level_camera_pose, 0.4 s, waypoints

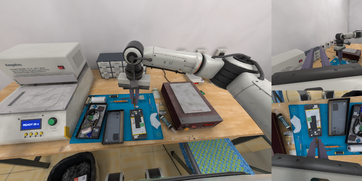R -6 385 293, 0 100 0, -99 0 14, 9. L -370 124 195, 62 -1 79, 79 0 -62, 24. Base. Head -5 46. Camera 479, 0 72 70, 100 0 0
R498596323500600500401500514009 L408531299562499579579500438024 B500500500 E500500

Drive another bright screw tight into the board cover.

R498597323500600500401500485000
